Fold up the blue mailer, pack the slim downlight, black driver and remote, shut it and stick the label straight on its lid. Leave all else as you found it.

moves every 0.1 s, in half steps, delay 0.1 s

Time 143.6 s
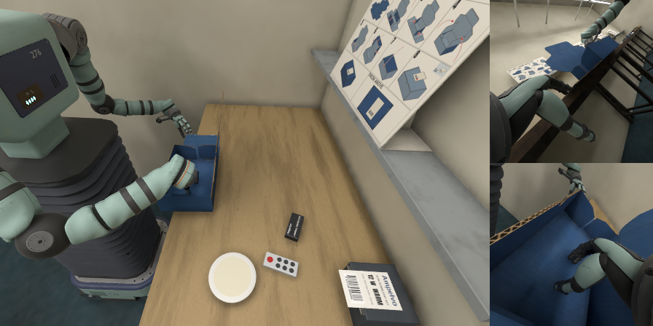C544 R461650372500600499509501600048t512509605i517569605m503569605e405608304 L437662465546569444456573553081t512510603i518413605m504411605e352624467

R498520496m500503501 L504528476
L502504458500500500500
R498518496m500504501 L500490456
Ri500502501 L502480464e472502488
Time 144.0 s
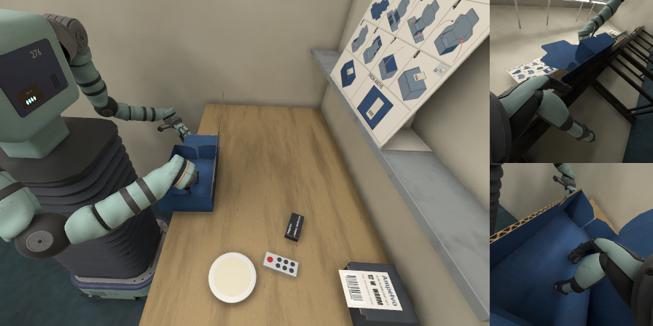C544 R461650372501600499509501600048t512508605i518569605m504569605e405608304 L437669460548567443457575551081t512510603i518413605m504411605e355626463

L502464478e466496510
Rt501500500m500504502 L502450490500502500500e468490520
L504440492500506500500e480490524
Ri500502501m500505502 L506436490498512500500m500499500e494494518
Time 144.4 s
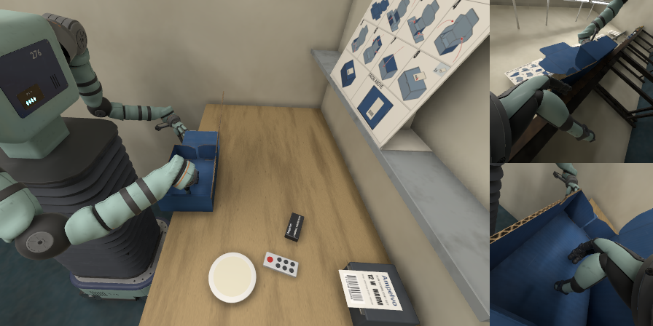C544 R461650372500600500509500600048t512509605i518569605m504569605e405608304 L438662455547567443457574552081t512510603i518413605m503411605e349625464

L512434488498518500500e510496522
Ri501503500 L516434484500522500500
Ri501503500m500505501 L520436478500526500500
L526440472498528500500
